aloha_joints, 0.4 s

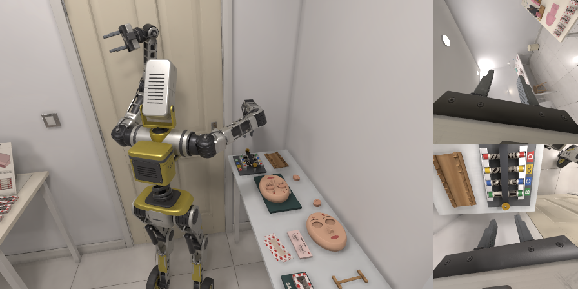R joints 108 44 -117 70 -73 81 166, 542 -329 173, 0 0 -100, -58 81 0, 38. L joints 122 -7 -10 61 -147 -103 60, 128 241 785, -81 57 -15, -6 -33 -94, 50. Torso joints 458. Base. Camera -905 -565 960, 82 26 -51, 28 -96 -3
[2.124, -0.119, -0.180, 1.056, -2.574, -1.796, 1.051, 0.46, 1.877, 0.767, -2.046, 1.219, -1.274, 1.407, 2.892, 0.35, 0.458, 0.000, 0.000, 0.000]

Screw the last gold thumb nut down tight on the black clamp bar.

done
